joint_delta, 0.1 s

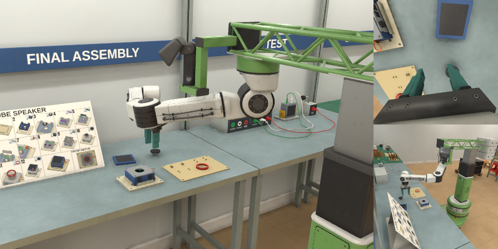R joints -56 79 90 83 -79 -89 64, 844 108 88, -1 0 -100, 100 -2 -1, 58. Torso joints 376. Base. Camera -604 937 732, 78 -55 -31, -57 -82 3

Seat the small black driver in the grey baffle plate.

R574494493424507511502500 T501 B500500500
